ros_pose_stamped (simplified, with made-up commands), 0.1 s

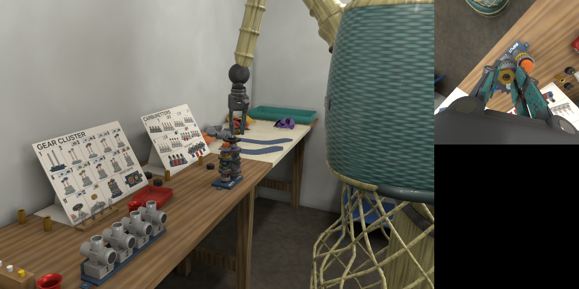R 457 -471 245, 0 0 -100, 99 15 0, 29. Base. Camera 421 992 601, 8 -96 -28, -100 -9 2
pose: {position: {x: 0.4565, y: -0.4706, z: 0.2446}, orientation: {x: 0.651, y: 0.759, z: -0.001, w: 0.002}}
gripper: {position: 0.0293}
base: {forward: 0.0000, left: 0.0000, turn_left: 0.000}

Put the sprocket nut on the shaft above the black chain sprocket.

pose: {position: {x: 0.4594, y: -0.4743, z: 0.2452}, orientation: {x: 0.652, y: 0.759, z: -0.001, w: 0.002}}
gripper: {position: 0.0197}
base: {forward: 0.0001, left: 0.0000, turn_left: 0.000}
